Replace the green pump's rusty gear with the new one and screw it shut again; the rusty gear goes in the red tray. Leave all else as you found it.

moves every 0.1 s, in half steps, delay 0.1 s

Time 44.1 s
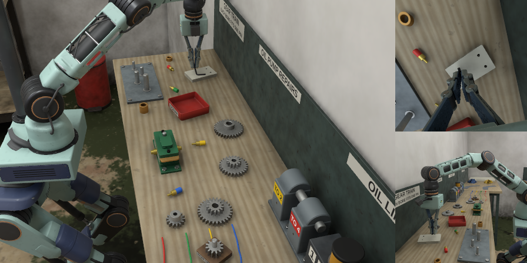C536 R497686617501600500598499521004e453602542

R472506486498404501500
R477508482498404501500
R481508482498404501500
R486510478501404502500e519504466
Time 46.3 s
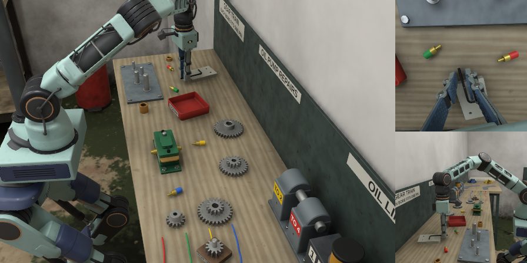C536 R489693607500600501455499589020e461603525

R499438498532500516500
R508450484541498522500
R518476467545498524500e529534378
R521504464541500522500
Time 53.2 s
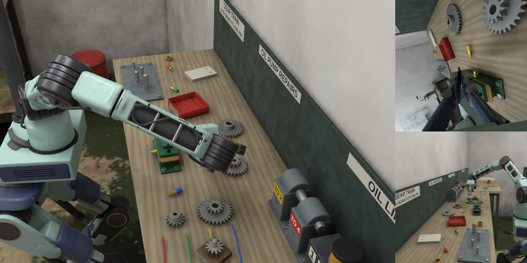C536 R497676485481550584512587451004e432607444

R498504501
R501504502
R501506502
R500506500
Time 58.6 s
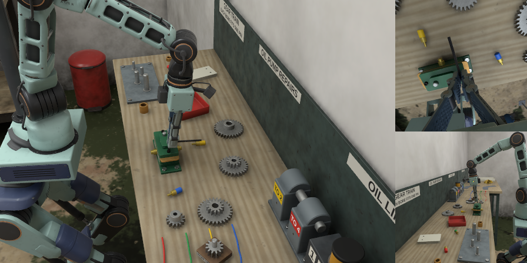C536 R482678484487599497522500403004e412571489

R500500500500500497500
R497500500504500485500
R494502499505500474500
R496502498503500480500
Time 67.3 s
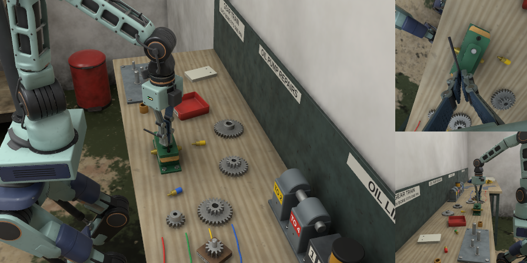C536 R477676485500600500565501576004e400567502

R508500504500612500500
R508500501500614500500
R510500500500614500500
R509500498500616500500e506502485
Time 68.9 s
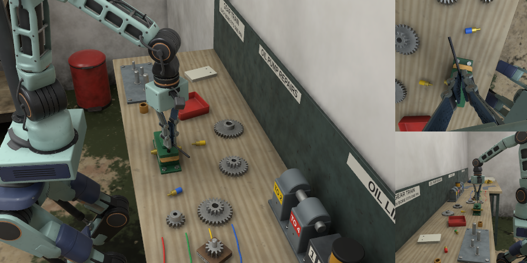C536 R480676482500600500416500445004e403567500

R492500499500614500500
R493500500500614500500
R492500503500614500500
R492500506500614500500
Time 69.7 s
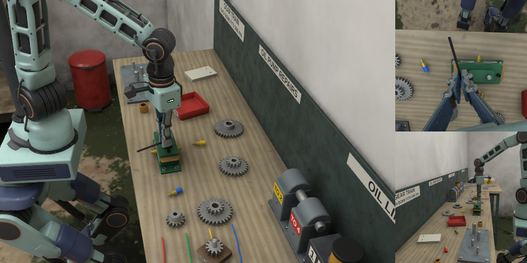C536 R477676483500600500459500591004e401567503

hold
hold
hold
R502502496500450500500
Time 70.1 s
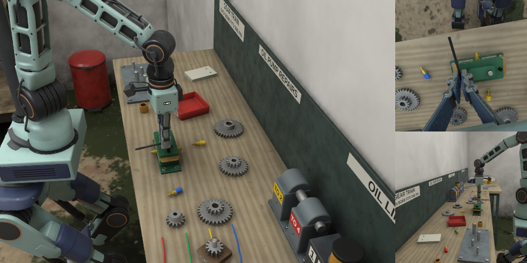C536 R477677483500600500468500595004e401567503

R504502495500402500500
R505502494500386500500
R506502495500382500500
R508502497500384500500
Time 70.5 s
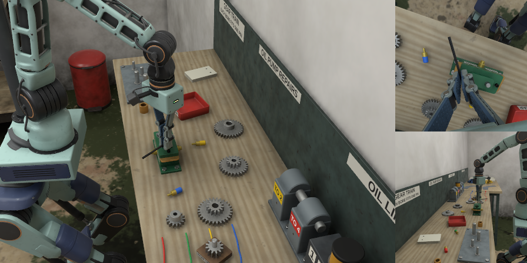C536 R478677482500600500421500561004e402567502

R509502498500384500500e503502488
R508502501500382500500e502502486
R508502501500382500500
R508502504500382500500
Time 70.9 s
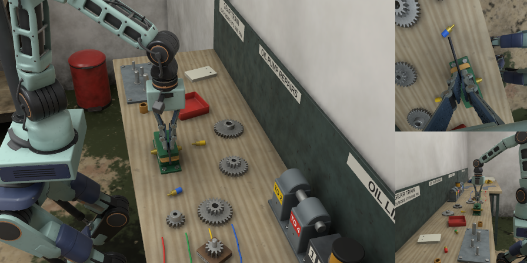C536 R479677482500600500402500478004e403568500

R506502505500382500500
R505502506502382499500
R503502508502382499500
R503502508500384500500
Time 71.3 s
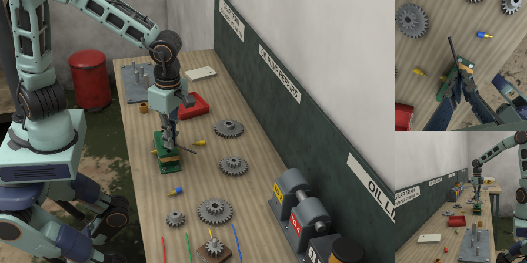C536 R481677483500600500456500410004e404568499

R500502507500384500500
R499502508500382500500
R496502508500384500500
R495502506500382500500e493498498
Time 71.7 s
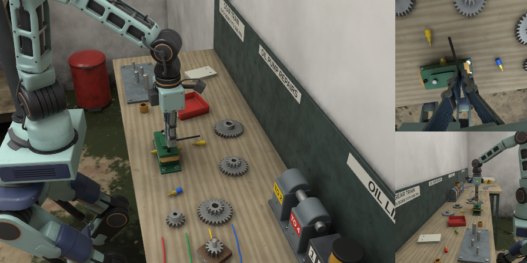C536 R481677485500600500541500409004e404568499

R494502505500382500500e492498499
R492502503500384500500e492498503
R492502503500384500500e494498505
R493502500500384500500e494498505
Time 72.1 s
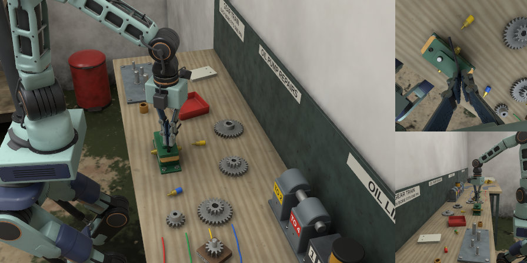C536 R480677486500600500597500475004e402567499

R492502499500382500500
R492502496500384500500
R494500495500392500500
R498494497500440500500
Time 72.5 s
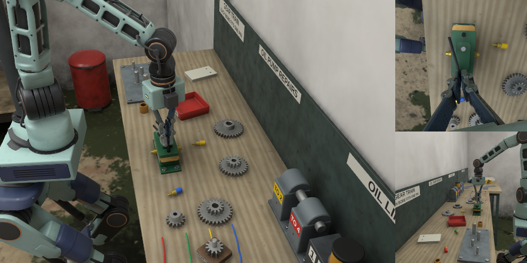C536 R478677485500600500580500560004e401567501

R500488500500496500500
R502490503500554500500
R506496505500596500500
R510500503500612500500
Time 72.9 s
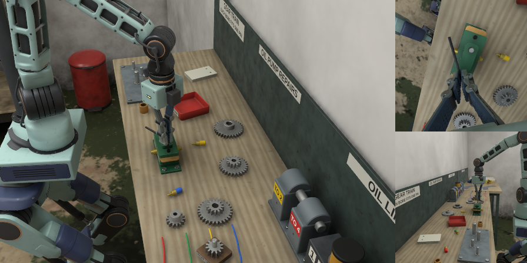C536 R478675485500600500575500566004e400567502

R508500501500616500500
R507500500501614502500
R509500498500612500500
R509502496500616500500
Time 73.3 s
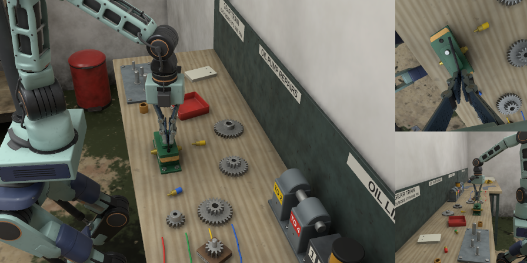C536 R479675486500600500599500486004e401567501

R506500495500614500500
R505500494500614500500
R504500492500616500500
R502500493500614500500
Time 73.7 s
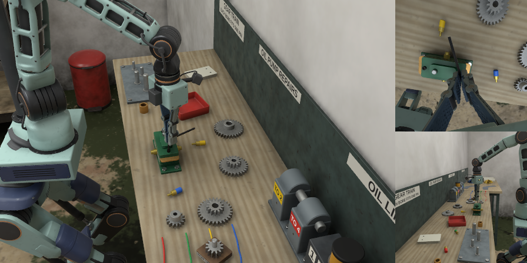C536 R481675485500600500552500415004e403567500

R500500493500616500500
R497500492500616500500e496500495
R497500492500616500500
R496502491502614499500
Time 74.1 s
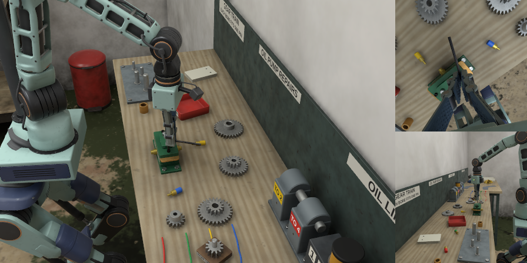C536 R481675483500600500468500405004e403568499

R495500496502614499500
R492500496500616500500
R490500497498616501500
R492500499500614500500
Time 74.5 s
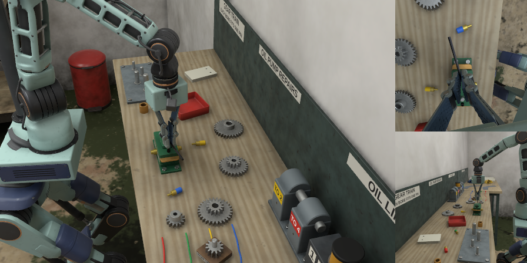C536 R480675482500600500407500464004e402567500

R491500502500614500500
R492500503500614500500
R494500505500614500500
R495502506500614500500
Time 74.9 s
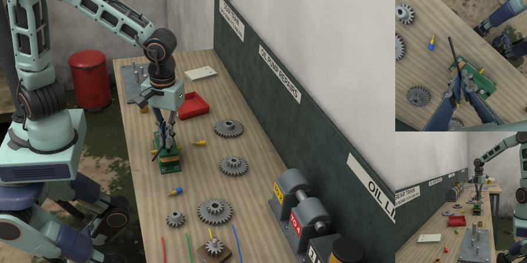C536 R478675482500600500413500549004e401567502

R495502506500608500500
R498506504500568500500
R501508502
R500506500
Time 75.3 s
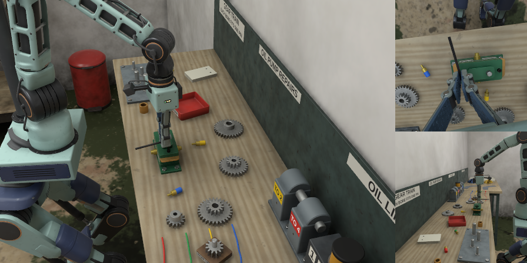C536 R477676483500600500467500594004e400567503

R500502500500500500500
hold
hold
R502502496500450500500
R504500495500402500500
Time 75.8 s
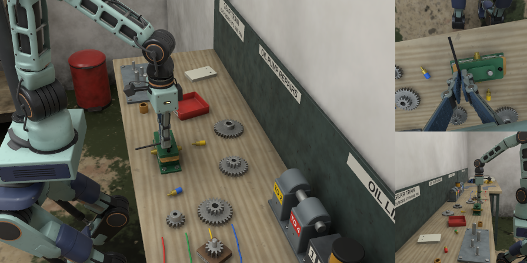C536 R477677483500600500468500595004e401567503

R505500494500386500500
R506500495500384500500
R508500497500384500500
R509500498500382500500
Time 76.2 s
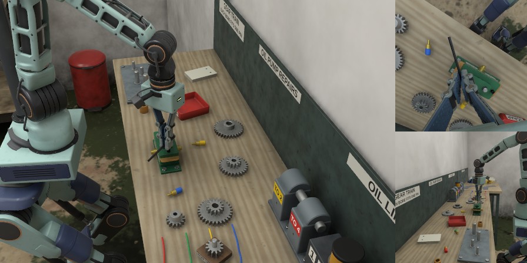C536 R478677482500600500410500543004e402567502

R508500501500384500500e505502486
R508500501500384500500
R507500502502384499500
R506500505500384500500
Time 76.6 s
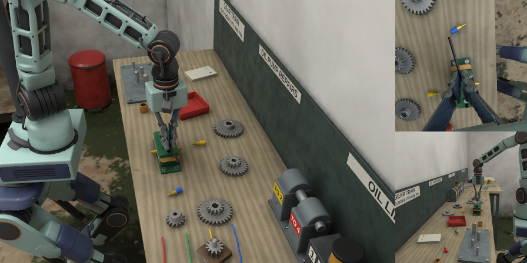C536 R480677482500600500410500456004e403568499

R505500506499386498500
R503502508500384500500
R503502508500384500500
R500502507500384500500
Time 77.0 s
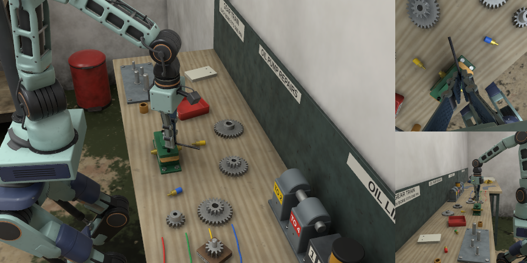C536 R481677483500600500477500403004e404568499

R499502508500382500500e495500494
R498502507500384500500
R495502506500386500500
R494502505500384500500
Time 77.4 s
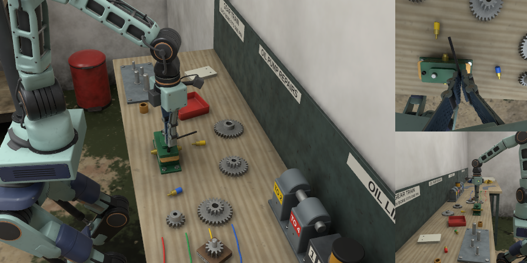C536 R481677485500600500561500421004e403568498

R492502503500384500500
R491502502500384500500
R493502500500384500500
R492502499500382500500
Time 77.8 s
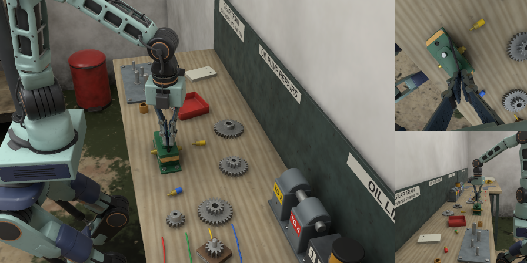C536 R479677486500600500600500496004e401567500

R493502498500384500500
R495500496500394500500
R498494497500440500500
R500488500500496500500
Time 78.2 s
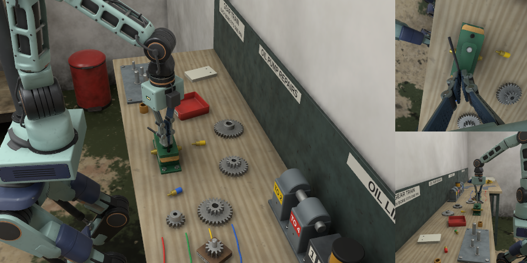C536 R477677485500600500568500573004e400567501

R502490503500554500500
R506496505500594500500
R508500504500612500500
R508500501500616500500
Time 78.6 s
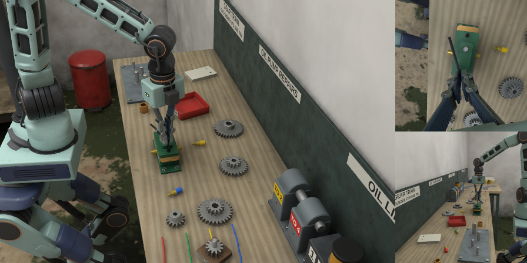C536 R478675486500600500587500549004e400567502

R507500500501616502500e507502482
R509500498501614502500
R508500494500614500500
R508502497500614500500
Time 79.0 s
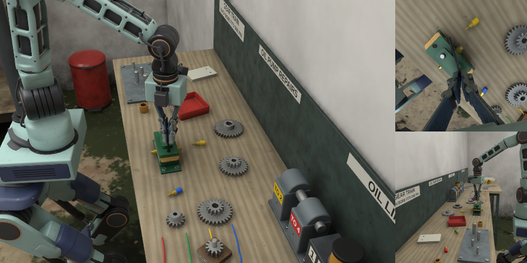C536 R480675485500600500594500465004e402567499

R505502494500616500500
R504500492500614500500
R501500492500614500500
R501500492500616500500
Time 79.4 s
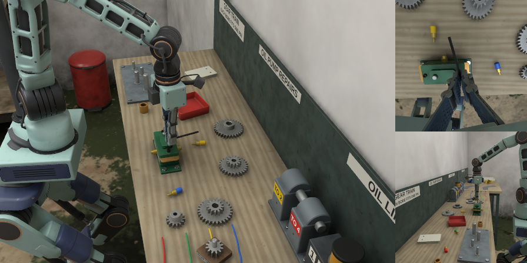C536 R481675484500600500533500406004e403568499

R498500491500616500500
R497500492500616500500
R495500494500614500500
R494500495500616500500
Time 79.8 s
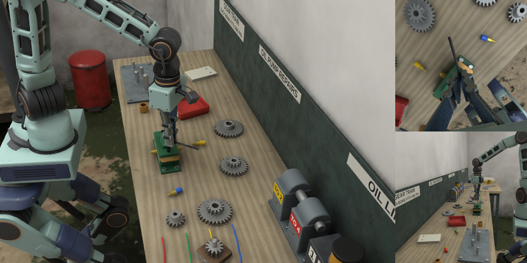C536 R481675482500600500448500414004e403568499

R492500496500616500500
R492500499500614500500
R492500499500614500500
R491500502500614500500
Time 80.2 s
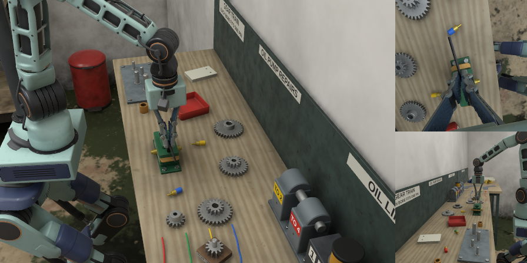C536 R479675482500600500401500485004e402567501

R492500503500616500500
R494500505500616500500
R494502505500616500500
R495502506500606500500
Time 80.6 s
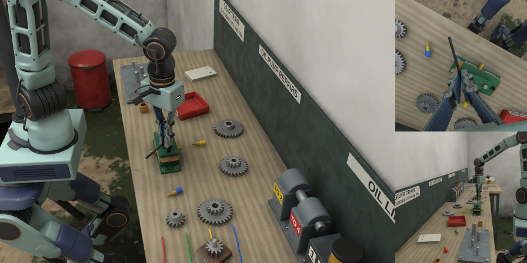C536 R478675482500600500425500567004e401567503

R498506504500566500500
R500508503
R500506500
hold
